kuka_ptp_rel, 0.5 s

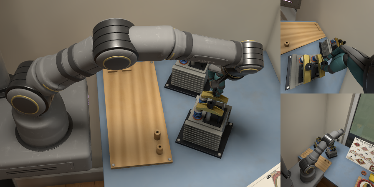R joints 18 44 22 72 14 74 -108, 526 43 168, 3 -12 -99, -23 97 -13, 5, tips 12 26 104, 13 51 105, 6 36 57. Torso joints 579. Base. Camera 230 -694 1071, 8 64 -77, 99 -12 0

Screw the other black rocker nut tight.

PTP_REL {A1 -8.08, A2 -17.50, A3 -11.36, A4 25.49, A5 8.66, A6 -35.18, A7 46.09}
GRIP(0.0)
SET_middle({middle_x 0.1, middle_y 1.1, middle_z -3.2})
